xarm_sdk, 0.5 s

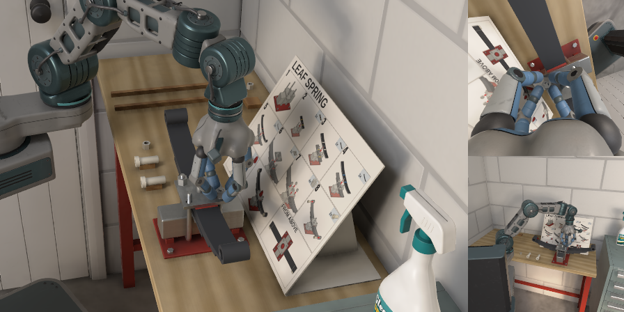R 292 -502 131, 0 1 -100, 7 100 1, 21, tips 0 -20 158, 20 0 157, 0 20 158, -20 0 158. Base. Camera -388 -1307 913, 55 62 -56, 77 -64 5
arm.set_servo_cartesian([291.9, -502.1, 130.6, 179.6, -0.2, 176.3])
arm.set_gripper_position(114)
arm.move_thumb(0.0, -20.5, 157.8)
arm.move_index(20.3, 0.0, 157.2)
arm.move_middle(0.0, 20.0, 157.6)
arm.move_ring(-20.3, 0.0, 157.9)
base.move(0.0, 0.0, 0.0)

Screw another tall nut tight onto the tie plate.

arm.set_servo_cartesian([291.7, -501.3, 128.7, 180.1, 0.0, 176.4])
arm.set_gripper_position(0)
arm.move_thumb(0.0, -7.2, 153.1)
arm.move_index(5.9, 0.0, 151.5)
arm.move_middle(0.0, 3.9, 151.0)
arm.move_ring(-3.0, 0.0, 151.2)
